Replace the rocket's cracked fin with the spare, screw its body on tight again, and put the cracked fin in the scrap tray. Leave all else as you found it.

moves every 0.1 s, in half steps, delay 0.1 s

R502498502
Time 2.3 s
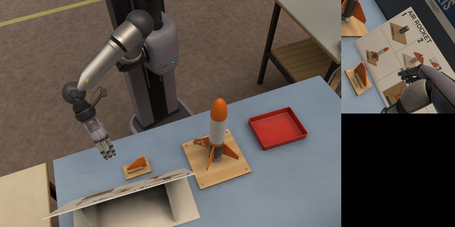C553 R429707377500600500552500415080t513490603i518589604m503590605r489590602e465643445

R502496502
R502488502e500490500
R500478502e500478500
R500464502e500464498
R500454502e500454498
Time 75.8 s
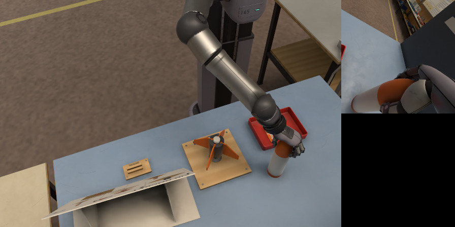C553 R574711366500600500590500456044t513509605i518566606m503567605r489560602e506631420

Rt503533491i499482496m500490498
R500488502500498500500t503533490i499480495m500487497r500498500
R500470502500496500500i499479495
R502436502500482500500
R503402504498464500500t502533490r501496499
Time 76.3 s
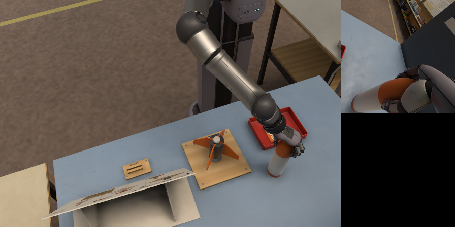C553 R574709366500600500590500457041t513513605i517566606m503567605r489561602e505631420

R501372504498442500500
R494354503500428500500
R481354507500414500500
R458368514500404500500e518498497
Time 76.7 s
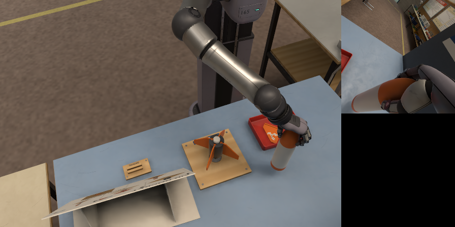C553 R574692366500600500598500482040t513513605i518566606m502567605r490560602e503628421

R433396524500396500500
R406428531502392500500
R387456537502390500500
R373478541502390500500
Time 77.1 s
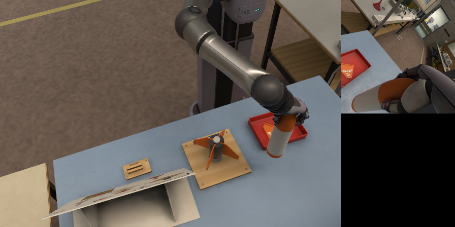C553 R565673369500600499593500536040t513513605i518566606m502567605r490560602e505628421

R366490544502390502500
R362494545500390502500
R361496543500390502500
R365496542500392502500e461464519
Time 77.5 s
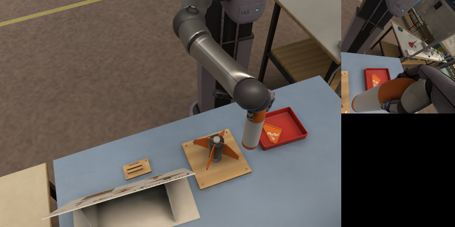C553 R544671375501600499556500583040t513513605i518566606m502567605r490560602e503628421

R385502537500408502500e467454520
R418514529503434504500e477460518
R451520519502462502500t501533490m502487497r500497500e486480511
hold
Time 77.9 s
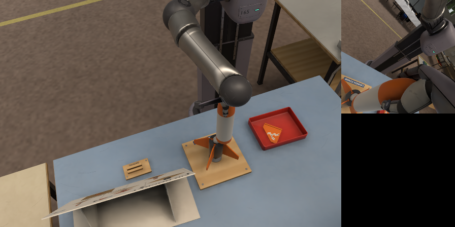C553 R524671381501600499506501600040t513513605i518566606m502567605r490560602e497622424

R492508503500492502500
hold
hold
hold
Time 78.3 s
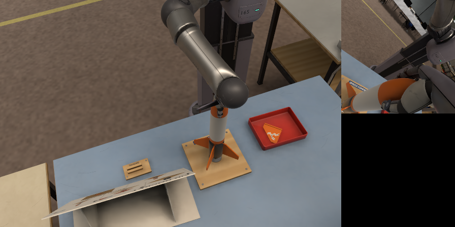C553 R521673382500600500498500600041t513513605i518565606m504567606r490560602e496621425

R500500502
R500502500
R502504500
R502506502
